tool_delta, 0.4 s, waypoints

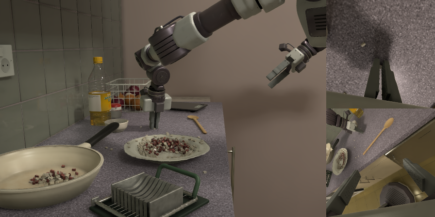R 417 140 1251, -74 67 1, 34 37 86, 104. L -42 320 1220, -10 97 22, 92 0 39, 7. Camera 318, 0 19 98, 100 1 0

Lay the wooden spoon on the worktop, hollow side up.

R500500500 L510499461500500500501
